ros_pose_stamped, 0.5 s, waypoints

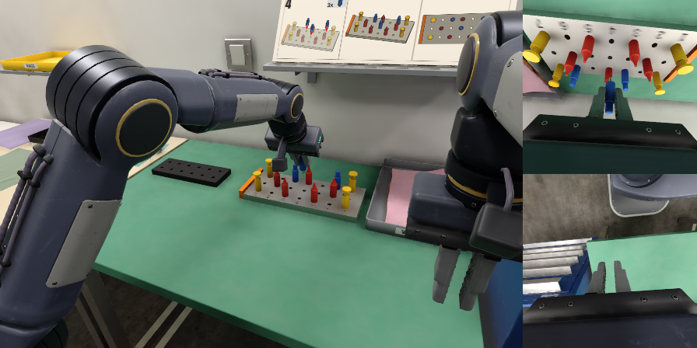R 285 -254 172, 0 0 -100, 0 100 0, 13. L 642 30 99, 58 0 -82, 0 100 0, 14. Base. Camera 4 -190 451, 77 40 -49, 43 -90 -7
right_pose: {position: {x: 0.2848, y: -0.2543, z: 0.1720}, orientation: {x: 0.002, y: 1.000, z: 0.002, w: 0.000}}
right_gripper: {position: 0.0132}
left_pose: {position: {x: 0.6422, y: 0.0302, z: 0.0989}, orientation: {x: 0.001, y: 0.953, z: 0.001, w: 0.302}}
left_gripper: {position: 0.0145}
base: {forward: 0.0000, left: 0.0000, turn_left: 0.000}

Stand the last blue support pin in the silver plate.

right_pose: {position: {x: 0.2849, y: -0.2544, z: 0.1719}, orientation: {x: 0.002, y: 1.000, z: 0.001, w: 0.000}}
left_pose: {position: {x: 0.6421, y: 0.0269, z: 0.0622}, orientation: {x: 0.001, y: 0.953, z: 0.001, w: 0.302}}
left_gripper: {position: 0.0005}
base: {forward: 0.0000, left: -0.0002, turn_left: 0.000}
